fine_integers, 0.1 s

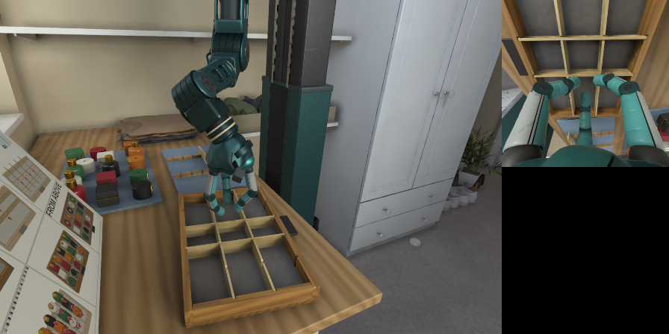R 194 267 843, 0 -4 -100, 75 -66 2, 24, tips 0 -19 153, 21 12 154, -16 9 152. Base. Camera 382 768 1179, -39 -82 -42, -91 42 3
19438,26685,84293,28255,12859,-328,2406,0,-1850,15288,2059,1189,15408,-1619,935,15204,0,0,0

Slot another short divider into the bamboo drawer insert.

21145,22388,85619,29056,10949,-389,2060,0,-1789,15285,1635,940,15271,-1678,922,15222,-10,2,0
